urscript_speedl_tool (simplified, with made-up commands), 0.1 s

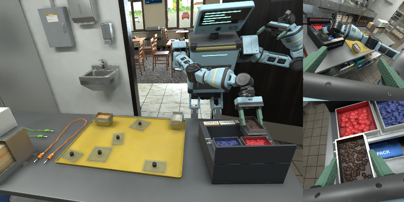R 430 490 688, -3 74 -67, -100 0 5, 66. L 700 172 1144, -79 30 -53, -59 -19 78, 110. Base. Camera 653, -3 44 90, 100 7 0

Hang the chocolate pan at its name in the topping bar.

right: speedl(in_tool([-0.043, 0.005, 0.050, -0.01, -0.02, 0.04]), a=5)
right: rq_move(126)
left: speedl(in_tool([0.000, 0.000, 0.000, 0.00, 0.00, 0.00]), a=5)
left: rq_move(0)
set_base([0.000, 0.000, 0.00])
